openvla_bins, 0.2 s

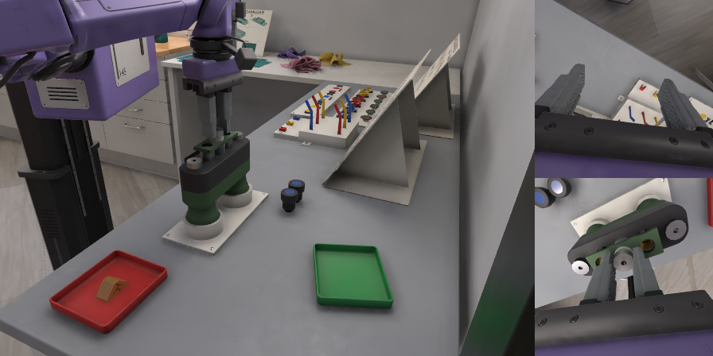R -92 -90 678, -2 89 46, -61 35 -71, 25. L -102 -331 980, -2 89 46, 10 -45 89, 94. Base. Camera 1269, 2 -89 -46

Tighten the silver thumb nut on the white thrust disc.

128 128 128 127 203 167 51 128 128 128 128 128 128 255 128 128 128
